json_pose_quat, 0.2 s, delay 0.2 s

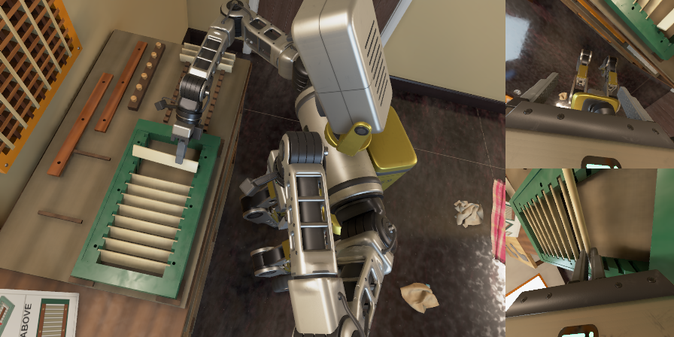R 413 -129 94, 28 51 -82, -31 -76 -57, 7. L 217 103 285, 0 0 -100, 0 -100 0, 110. Base. Camera 403 340 950, -20 -42 -89, -97 20 12
{"right": {"position": [0.413, -0.129, 0.094], "rotation": [0.290, -0.933, 0.196, -0.088], "gripper": 0.007}, "left": {"position": [0.217, 0.103, 0.285], "rotation": [0.000, 1.000, 0.001, 0.000], "gripper": 0.110}, "base": [0.000, 0.000, 0.000]}

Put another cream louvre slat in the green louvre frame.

{"right": {"position": [0.416, -0.123, 0.084], "rotation": [0.285, -0.934, 0.195, -0.088], "gripper": 0.000}}
